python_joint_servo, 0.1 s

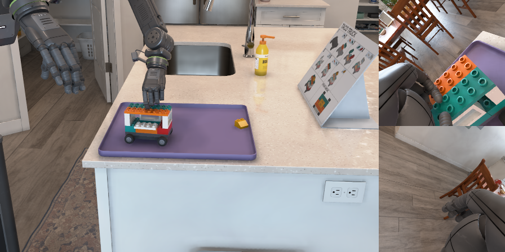R joints 120 28 -118 100 -103 61 -103, 575 -83 338, 0 0 -100, 100 0 0, 81, tips 13 -10 103, 18 89 104, 3 90 105, -11 90 102, -24 88 86. L joints 60 94 -98 112 118 -30 -68, 344 366 97, 1 1 -100, -52 85 1, 7, tips 14 -25 89, 15 -53 90, 6 -37 58, -8 -35 51, -18 -34 47. Torso joints 910. Base. Camera 1247 -535 588, -59 70 -40, 76 64 1
right.servo_j([2.088, 0.495, -2.057, 1.752, -1.805, 1.062, -1.796])
right.gripper.move(0.081)
right.move_thumb(0.013, -0.010, 0.103)
right.move_index(0.018, 0.089, 0.104)
right.move_middle(0.003, 0.090, 0.105)
right.move_ring(-0.011, 0.090, 0.102)
right.move_little(-0.024, 0.088, 0.086)
left.servo_j([1.052, 1.636, -1.711, 1.961, 2.056, -0.521, -1.193])
left.gripper.move(0.007)
left.move_thumb(0.014, -0.025, 0.089)
left.move_index(0.015, -0.053, 0.090)
left.move_middle(0.006, -0.037, 0.058)
left.move_ring(-0.008, -0.035, 0.051)
left.move_little(-0.018, -0.034, 0.047)
torso.move(0.910)
base.move(0.000, 0.000, 0.000)

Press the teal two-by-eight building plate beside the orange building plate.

right.servo_j([2.090, 0.495, -2.056, 1.752, -1.803, 1.063, -1.797])
left.servo_j([1.049, 1.635, -1.713, 1.963, 2.049, -0.517, -1.189])
left.gripper.move(0.010)
left.move_thumb(0.014, -0.023, 0.090)
left.move_index(0.014, -0.056, 0.091)
left.move_middle(0.006, -0.036, 0.062)
left.move_ring(-0.008, -0.035, 0.053)
left.move_little(-0.017, -0.033, 0.049)
